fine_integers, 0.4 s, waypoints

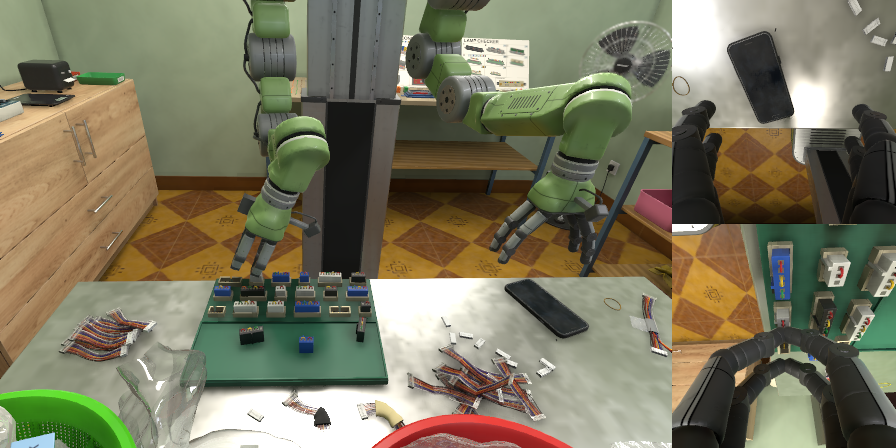R 432 -225 59, 1 -41 -91, 100 0 1, 0, tips 18 -3 145, 18 5 145, -18 5 146, -18 -5 146. L 466 302 117, 0 0 -100, 0 -100 0, 126, tips 18 74 147, 18 -74 147, -18 -74 147, -18 74 147. Base. Camera 998 -104 490, -85 6 -51, 5 100 4
43250,-22476,5926,19895,19778,-4167,0,1822,-348,14528,1842,478,14527,-1842,539,14632,-1842,-452,14635,46624,30234,11715,31410,2,-11,12610,1842,7399,14658,1842,-7407,14654,-1842,-7407,14654,-1842,7406,14654,0,0,0

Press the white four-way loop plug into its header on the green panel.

43189,-22395,5734,19947,19865,-4237,50,1835,-289,14367,1842,34,14166,-1842,-56,14187,-1842,136,14196,46720,30197,11671,31417,0,-42,12610,1842,7400,14657,1842,-7408,14653,-1842,-7408,14653,-1842,7408,14653,7,3,1
